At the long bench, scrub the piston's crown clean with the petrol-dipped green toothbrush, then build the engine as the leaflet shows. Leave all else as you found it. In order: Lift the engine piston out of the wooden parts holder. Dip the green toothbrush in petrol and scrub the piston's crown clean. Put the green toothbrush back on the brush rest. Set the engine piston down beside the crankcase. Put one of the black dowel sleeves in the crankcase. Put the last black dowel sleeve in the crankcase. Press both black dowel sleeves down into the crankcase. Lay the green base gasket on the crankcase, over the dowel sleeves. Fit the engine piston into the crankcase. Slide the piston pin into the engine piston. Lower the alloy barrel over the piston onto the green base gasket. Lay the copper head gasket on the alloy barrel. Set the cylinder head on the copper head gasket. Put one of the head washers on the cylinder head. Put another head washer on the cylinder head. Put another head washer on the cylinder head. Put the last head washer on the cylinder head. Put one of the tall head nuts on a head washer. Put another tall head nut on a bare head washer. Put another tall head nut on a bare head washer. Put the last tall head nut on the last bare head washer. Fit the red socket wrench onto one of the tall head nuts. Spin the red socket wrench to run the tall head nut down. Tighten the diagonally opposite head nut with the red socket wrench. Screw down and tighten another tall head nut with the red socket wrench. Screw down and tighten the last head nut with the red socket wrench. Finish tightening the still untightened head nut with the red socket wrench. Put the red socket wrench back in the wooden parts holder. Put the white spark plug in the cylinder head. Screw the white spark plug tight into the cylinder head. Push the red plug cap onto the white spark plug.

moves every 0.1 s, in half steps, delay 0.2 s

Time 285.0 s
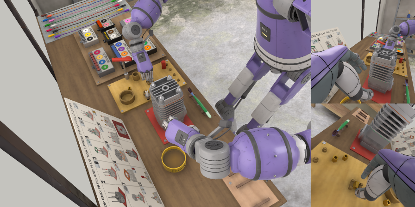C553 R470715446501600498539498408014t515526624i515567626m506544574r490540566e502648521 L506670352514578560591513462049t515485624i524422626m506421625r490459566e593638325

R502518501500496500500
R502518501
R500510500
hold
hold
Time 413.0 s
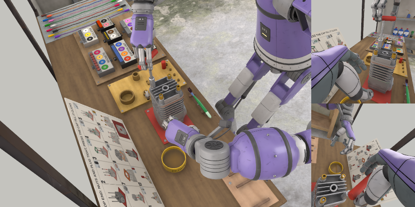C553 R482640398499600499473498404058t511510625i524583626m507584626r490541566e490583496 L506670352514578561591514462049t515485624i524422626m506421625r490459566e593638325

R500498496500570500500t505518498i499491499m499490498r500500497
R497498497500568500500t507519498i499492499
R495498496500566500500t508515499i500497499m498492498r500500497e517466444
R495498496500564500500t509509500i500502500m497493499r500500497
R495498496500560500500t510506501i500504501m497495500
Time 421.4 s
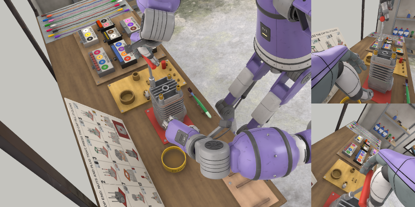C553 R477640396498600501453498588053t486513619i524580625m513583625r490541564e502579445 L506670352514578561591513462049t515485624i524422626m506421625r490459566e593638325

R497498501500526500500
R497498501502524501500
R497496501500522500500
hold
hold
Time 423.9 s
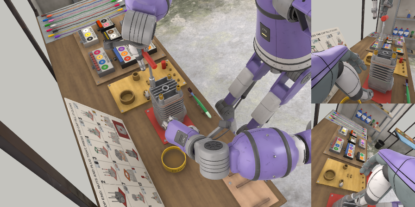C553 R474638396499600501483499598051t514513624i524580625m510579624r490541564e504583439 L506670352514578561591513462049t515485624i524422626m506421625r490459566e593638325

R510506502501510498500m495504501e504502491
R507506503501512498500m495504501e505502493
R510506502m494505501e503500497
hold
Rm494507502
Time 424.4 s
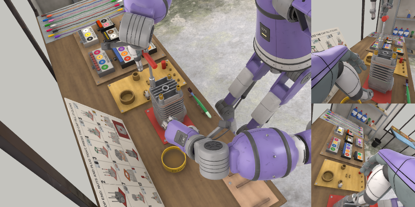C553 R473638396498600502489498599053t515512624i524582625m510579624r490540566e505583438 L506670352514578561591513462049t515485624i524422626m506421625r490459566e593638325

R504498502500500500500m493507502
Rm492508502
Rm492508501
Rm493508501
Rm493509501
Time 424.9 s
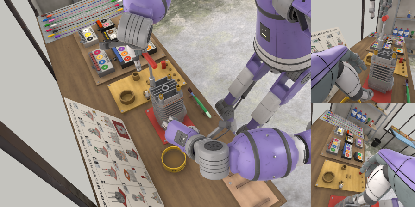C553 R472638396497600502488498599053t515512624i524582625m506580625r490540566e505583438 L506670352514578561591513462049t515485624i524422626m506421625r490459566e593638325

L504500502
R520506504502504496500m495510500
R533512505501506492500m495511500
R532514507500514489500m495511500e500502500
R522512509501526492500m493512501e510502491
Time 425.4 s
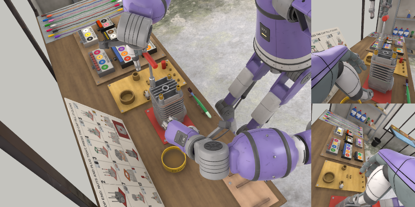C553 R473638396497600502490498599053t515512624i524582625m507579625r490540566e505583438 L506670352514578561591513462049t515485624i524422626m506421625r490459566e593638325

R520510508500528496500m492514502e509502489
R521510507500524496500e506504490
R522510505500516496500m491517503e504504495
Rm491519503
Rm490520502
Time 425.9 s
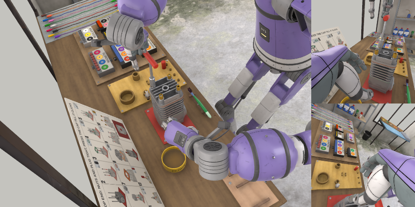C553 R472638398499600502507498600052t515512624i524582625m509576624r490540566e507583435 L505670352514578561591513462049t515485624i524422626m506421625r490459566e593638325

Rm488521502
Rm489522502
R523504501498500495500m488523502
R522494500498492495500m487524502
R521482502499482497500m486525501
R521470507501470498500m486524500e501466520
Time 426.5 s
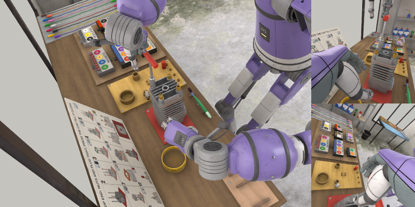C553 R472638397500600502505498600053t515512624i524582625m508578625r490540566e508583435 L506670352514578561591513462049t515485624i524422626m506421625r490459566e593639325

R524464510503460497500e491470533
R525478508502448496500m488518498e476480542
R510488502501442498500m507490499e478480547
R507496499500436500500m512482500e488470545
R512498498500436500500m511484500
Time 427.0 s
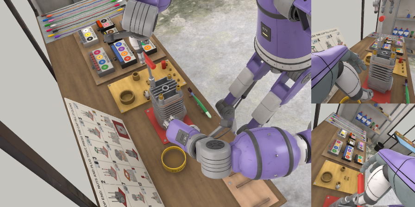C553 R476632398500600502468498595065t515512624i524582625m493602625r490540566e505576444 L507670352514578560591514462049t515485624i524422626m506421625r490459566e593638325

R514498502500434500500m505491500
R513500501500434500500
R511502500500434500500
R511500500500434500500
R512500503500436500500
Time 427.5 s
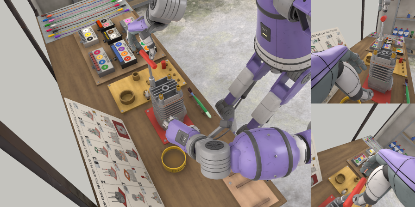C553 R478632398498600502419497559055t515512624i524582625m506582626r490540566e502569457 L506670352514578561591514462049t515485624i524422626m506421625r490459566e593638325

R510500502500436500500
R510500502500436500500
R511502500500436500500
R511502500500438500500e488504556
R510502502500442500500
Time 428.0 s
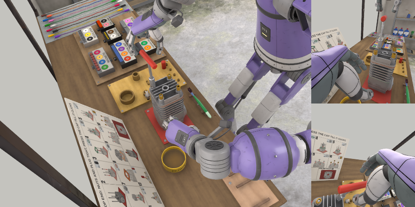C553 R481632398497600501400497502055t515512624i524582625m506582626r490540566e497569473 L506670352514578561591514462049t515485624i524422626m506421625r490459566e593638325

R510500502500452500500
R506500500500464500500
R502500501500476500500
R502500501500488500500
hold
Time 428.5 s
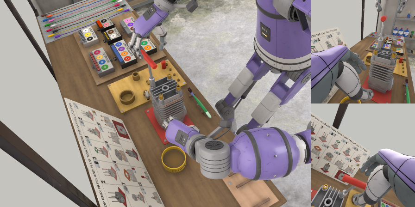C553 R483632398496600499409496458055t515512624i524582625m506582626r490540566e495571484 L506670352514578561591514462049t515485624i524422626m506421625r490459566e593638325

hold
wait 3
R501502498
hold
hold
R491516501499494497500t500501500i500499500m500499500
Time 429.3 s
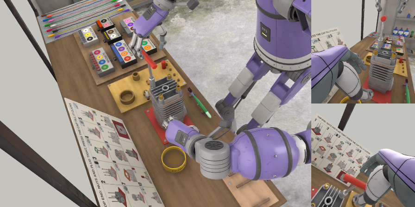C553 R484632398496600499411496455055t515512624i524582625m506582626r490540566e494571484 L506670352514578561591514462049t515485624i524422626m506421625r490459566e593638325

R485532500499488497500t500506500i500493500m500493500
R482536501498486499500t500512500i500488500m500488500
R485530500498486499500t500511500i500488500m500488500
R491518501t500510500i500495500m500494500
Rt500502500i500496500m500495500
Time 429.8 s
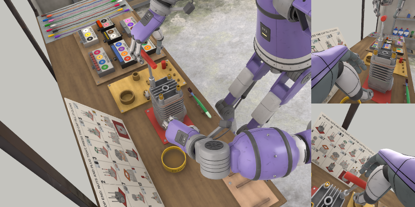C553 R481638398497600498415497448038t515519624i524573625m506573626r490540566e491577487 L506670352514578561591513462049t515485624i524422626m506421625r490459566e593638325

Rt500502500
Rt501502499i499497499m500497499
Rt500501500i500498500m500497500
Rt500504500i500496500m500495500
hold
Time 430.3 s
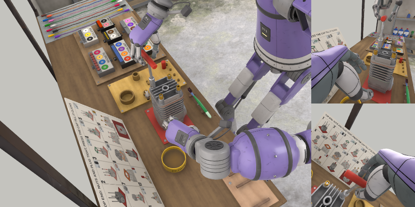C553 R480639398498600498416497446025t515526624i524567625m506566625r490540566e491578487 L506670352514578561591514462049t515485624i524422626m506421625r490459566e593638325

Rt500504500i500495500m500495500
Rt500504500i500495500m500495500
Ri500495500m500495500
R500502500t500499500i500495500m500499499
Rt500503500i500499500m500498499
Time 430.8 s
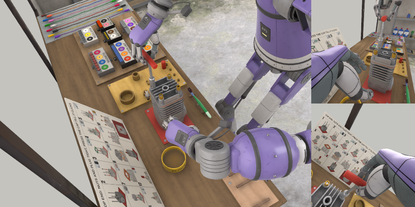C553 R480639398498600498416497446015t515530624i524560626m506559626r490540566e491578487 L506670352514578561591514462049t515485624i524422626m506421625r490459566e593638325

Rt501510498i499497499m500495498r500500498
Rt502517495i499495498m500493497r500500497
Rt502518494i498493497m499492496
Rt501518494i498491497m499490496r500500497
Rr500500497
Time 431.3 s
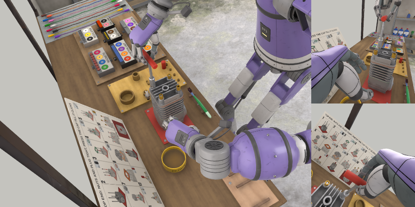C553 R480640398498600498416497446011t516532624i524559625m506558625r490540563e491578487 L506670352514578561591513462049t515485624i524422626m506421625r490459566e593638325

hold
R500496500r500500497
R501486498
R503476497r500501497e509482499
R507468499500506500500
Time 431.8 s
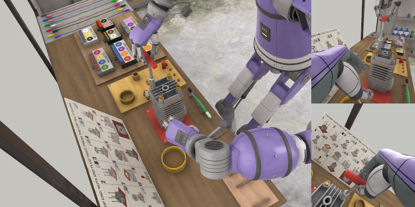C553 R480639398498600498416497446011t515532624i523559625m506558625r490540559e491577487 L506670352514578561591513462049t515485624i524422626m506421625r490459566e593638325

R512466496500516500500
R528472490502532501500r500501499
R548478483502544501500
R566486477500554500500e538458414
R573494476500560500500m500491496r500501499e544464404
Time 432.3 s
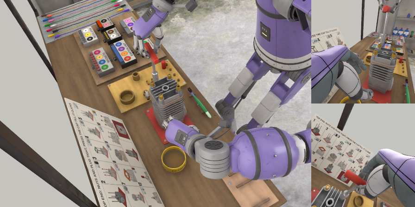C553 R486631396497600499406497466011t515532624i523559625m506558626r490542557e496570478 L506670352514578560591513462049t515485624i524422626m506421625r490459566e593638325

R570504477500558500500e532494401
R560512480500550500500e523512414
R538518487500536500500
R518516494500524500500
hold
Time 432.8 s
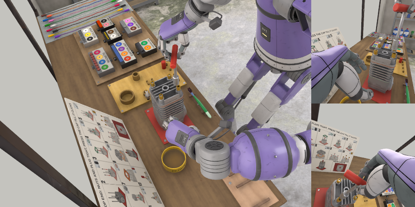C553 R503633391497600500401497512011t515532624i523559625m507558626r490543556e504567456 L506670352514578561591513462049t515485624i524422626m506421625r490459566e593639325

R502502501
hold
R500500500
hold
R497504501502498501500
R495506502503494499500
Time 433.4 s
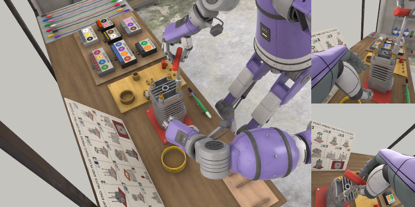C553 R503634391497600500401497517011t515532624i523559625m507558626r490543556e504568454 L506670352514578561591514462049t515485624i524422626m506421625r490459566e593638325

R496506500
R498506499
R500506500
R500506500
R500508500
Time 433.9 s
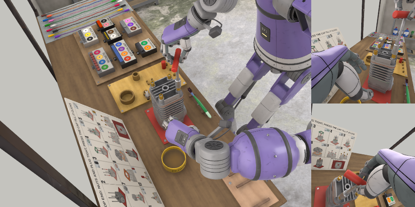C553 R503636391497600501401497514011t515532624i523559625m507558626r490543556e503569455 L506670352514578561591513462049t515485624i524422626m506421625r490459566e593639325

R502510501
hold
R500502500
hold
hold
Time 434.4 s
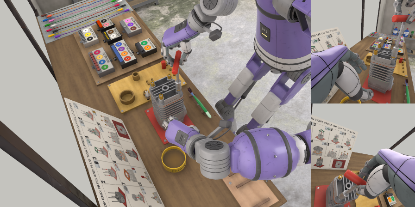C553 R503638391497600501401497514011t515532624i523559625m507558626r490543556e503570454 L506670352514578561591514462049t515485624i524422626m506421625r490459566e593639325

R503496499501500507500t500513496i500494498m499493497
R507494499501500513500t500504499i500498499m500498499
R508494497501500518500t500499500i500501500m500501500
R505494498502500520500t500499500i499501500m500501500
R503494497502500520500t500499500i499502500m500501500
R501492492502500520500t500499500i500502500m500502500e517500475
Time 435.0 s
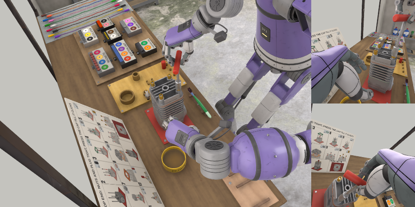C553 R503637390487599502402487514014t515530624i524560626m507560626r490543556e507568450 L506670352514578561591513462049t515485624i524422626m506421625r490459566e593639325

R497492481503500519500t500495500i500506500m500507500r500499502e508514471
R493494475501500518500t500490500i500511500m500513499r500499505e502524468
R494498482t500485500i500515500m500516499r500498507e499518480
R498500495500500504500t500484500i500517500m500516500r500498506e499508493
Rt500490500r500499505
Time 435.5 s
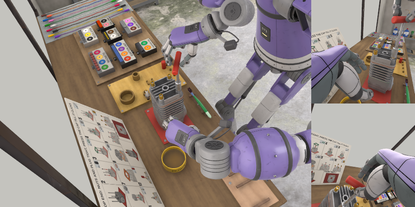C553 R502635387470595504406470513031t515523625i523569626m507569625r490541559e509571444 L506670352514578561591514462049t515485624i524422626m506421625r490459566e593638325

Rt500496500
Rr500500502
hold
R498500499
R483500489500492500500e484514507
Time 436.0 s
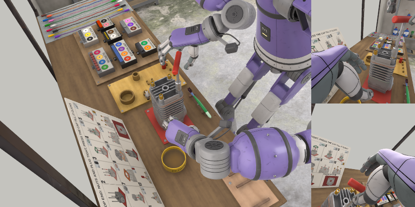C553 R502635386469595504406469513057t515511625i523583626m507582626r490540565e509571443 L506670352514578561591513462049t515485624i524422626m506421625r490459566e593638325

R461500475500482500500e470526514
R441502486501476498500
R431500510500472500500
R446500541500468500500
R476500564500468500500
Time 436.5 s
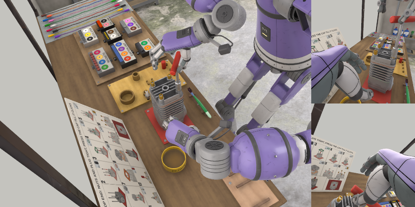C553 R493635383470595500405470500057t515510625i523583626m507582626r490540566e501574451 L506670352514578561591514462049t515485624i524422626m506421625r490459566e593638325

R518500561498468499500
R554500546498470499500e495484554
R572500508500470500500e508482512
R573500470502470501500e513490475
R549502438502468501500e509502463
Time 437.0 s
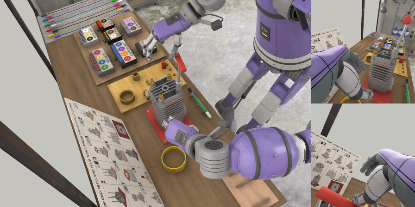C553 R495635396471595490409469473056t515511625i523583626m507582626r490540566e496571468 L506670352514578561591514462049t515485624i524422626m506421625r490459566e593638325

R518502419501468498500e502512468
R478502428499470497500e489520495
R446500447498468499500e477528523
R432498487498468499500t501500500e470524563
R434500524498468499500t500500499
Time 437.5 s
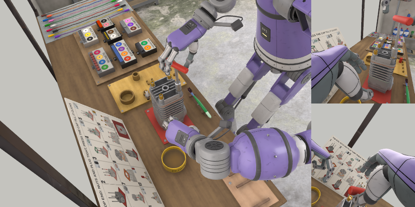C553 R500635379475595483421470447057t515510625i523583626m507583626r490540566e495575465 L506670352514578561591514462049t515485624i524422626m506421625r490459566e593638325

R462500556500470500500
R497500570500470500500
R538500559500468500500t499500500e497506585
R570502535500468500500e502500546
R578502495500468500500e502496501
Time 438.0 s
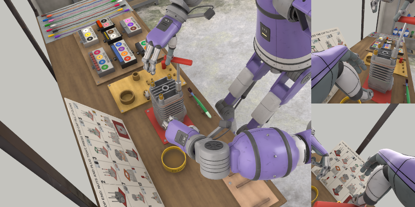C553 R492635389481595476439469427056t515511624i523583626m507583626r490540566e490579489 L506670352514578561591514462049t515485624i524422626m506421625r490459566e593638325

R570502457500468500500e500494463
R539500432501470498500e497500449
R503500424501470498500e498504454
R467502439501468498500e496510479
R438502466498468499500t501500501e497506507
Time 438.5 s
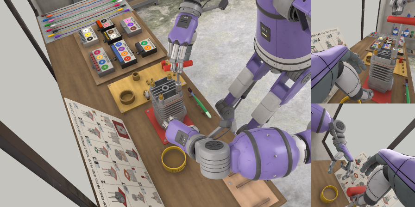C553 R508636381488595472464470412057t514510624i523583626m507583626r490540566e490579482 L506670352514578561591513462049t515485624i524422626m506421625r490459566e593638325

R432500508498468499500e501498539
R446498547498470499500e509486562
R481498566497470501500e510492571
R519498570497468501500e505510578
R556500553500468500500e499520554
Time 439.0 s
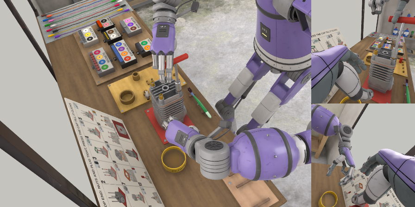C553 R495636381498595470490470405057t516511625i523583626m507583626r490540566e492578493 L506670352514578561591513462049t515485624i524422626m506421625r490459566e593638325

R579504524502468501500e495518517
R579502483502468501500t500500499e487516473
R561502447503468499500t500500499e477530436
R525500430501468498500e469558424
R485502431500468500500e469580429
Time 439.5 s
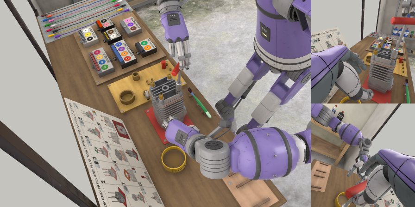C553 R511636387506595470519469407057t515510624i523583626m507583626r490540566e489583493 L506670352514578560591513462049t515485624i524422626m506421625r490459566e593638325

R451502456500468500500e475586451
R435500490498468499500
R439500531498468499500
R459502563497468501500
R497502576499468502500
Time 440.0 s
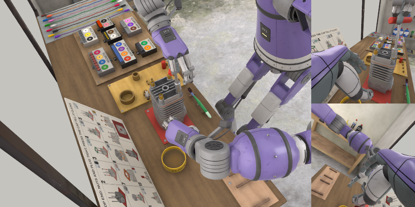C553 R503636377515595473545469416056t516511624i523583626m507583626r490540566e483603483 L506670352514578560591514462049t515485624i524422626m506421625r490459566e593638325

R537502574500468500500e501508539
R567500543502468501500t500499501
R579500507502470501500
R569502474500470500500
R548502453500472500500t501501500
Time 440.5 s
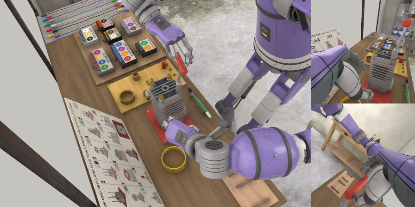C553 R510636392522595478567469433057t514510624i523583626m507583626r490540566e483607488 L506670352514578560591514462049t515485624i524422626m506421625r490459566e593638325

R521500450501478498500
R502500460501484498500t501502500e507498442
R495500476e505496463
R497500492499498502500
Rt499501500
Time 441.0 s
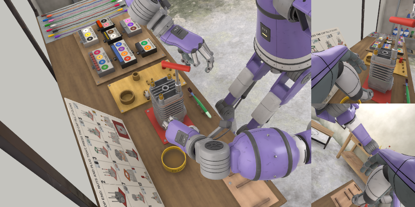C553 R518636382526595484580469448057t516510625i523583626m507583626r490540566e484608472 L506670352514578560591514462049t515485624i524422626m506421625r490459566e593638325

hold
Ri501499500
R498486499
R498472499500498500500i500499500
R492470503500488504500t498500499
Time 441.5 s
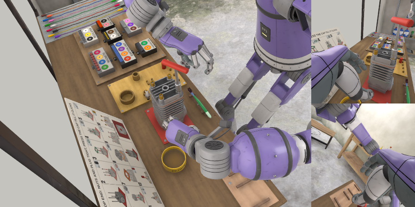C553 R518636382526595483580469448056t516511625i524583626m507583626r490540566e484607472 L506670352514578561591514462049t515485624i524422626m506421625r490459566e593638325

R482480508502472510500
R469490513504458517500
R463500517504448521500t500500501e517478444
R460506518505442524500t501500501e522472436
R462508519505440524500
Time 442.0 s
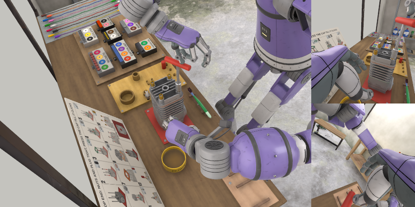C553 R512631384520597490592477468056t514511624i523582626m507583626r490540566e486603463 L506670352514578560591513462049t515485624i524422626m506421625r490459566e593638325

R466506519504446521500
R470506516505454519500
R478516511503470514500
R489528506503482508500
R494534504
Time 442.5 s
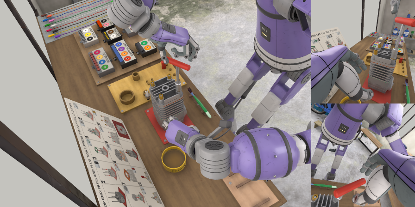C553 R503632389504600500599496514056t515511625i523582626m507583626r490540566e491600451 L506670352514578560591513462049t515485624i524422626m506421625r490459566e593638325

R497532501e497510501
R500522500499500502500
R500508500
hold
hold
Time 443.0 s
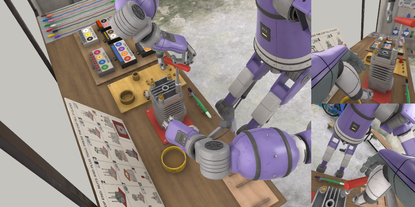C553 R502640390501600501598499520056t515511625i523582626m507583626r490540566e491602451 L506670352514578561591513462049t515485624i524422626m506421625r490459566e593638325

R502500501500508500500
R503500503500518500500
R506500507500532500500
R507498509500544500500
R507498509498556499500e478494564
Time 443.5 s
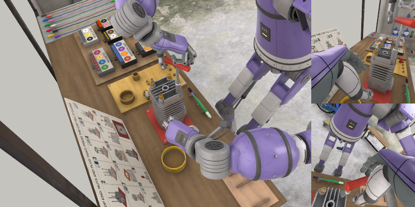C553 R502640390501600501600499507056t515512625i523582626m507583626r490540566e489603455 L506670352514578561591514462049t515485624i524422626m506421625r490459566e593638325

R507500505498562499500e481492572
R505500504501566498500e484494569
R502500501501566498500
R503498499498566499500t501500499m499499499
R503498499498566499500m499499499e498476562
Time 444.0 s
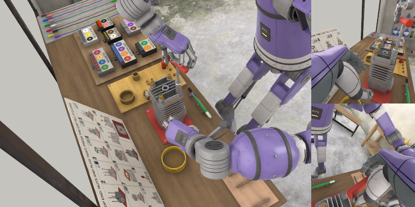C553 R504640392501600500588499452056t514511625i523582626m507583626r490540566e484601472 L506670352514578561591513462049t515485624i524422626m506421625r490459566e593639325

R503500499500566500500t502501499
R503498499500566500500
R503498499498566499500
R503498499498568499500t504502501m499498500e513450531
R503498497500568500500t505502501
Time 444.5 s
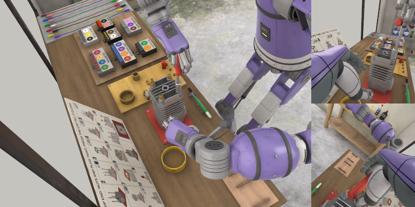C553 R504640391501600499544499410057t512510624i523582626m507584625r490540566e485594486 L506670352514578561591514462049t515485624i524422626m506421625r490459566e593638325

R502498496500568500500t507503501
R502498496500568500500e527434498
R502498496498568499500
R500498496498570499500t506508500i500497500m498496499r500500499
R500498496501572498500t506513500i500494500m498494499r500500497e527450466
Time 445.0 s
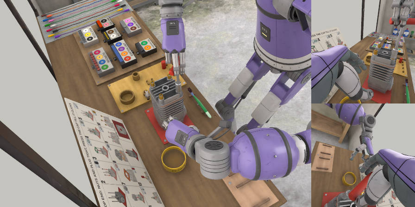C553 R505640391499600499486498401058t509510624i523582626m508584626r490540566e491578487 L506670352514578561591513462049t515485624i524422626m506421625r490459566e593639325

R498498495500570500500t507516499i500493499m498492498
R498498495500572500500t509514500i500496500m498492499r500500497
R495498496498570499500t510510500i500501500m497493499r500500497e529464445
R495498496500568500500t511507500i500503500m497494499
R495498496499560502500t512505501i500504500m496495499r500500497
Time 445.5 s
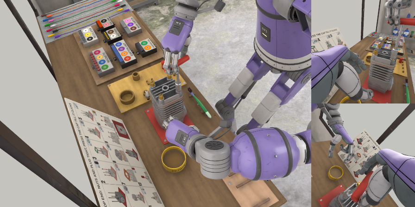C553 R505640390500600499433499426053t503512623i523576625m510585625r490540562e497568477 L506670352514578560591514462049t515485624i524422626m506421625r490459566e593638325

R496498498499552502500t513504501r500501499
R496498500500550500500t514504502i500502500m495496500e511502457
R494498498500548500500r500501502e497520460
R496498500500538500500t514503502i500501500m495497500e494522467
R497498501500528500500i500501500r500500502
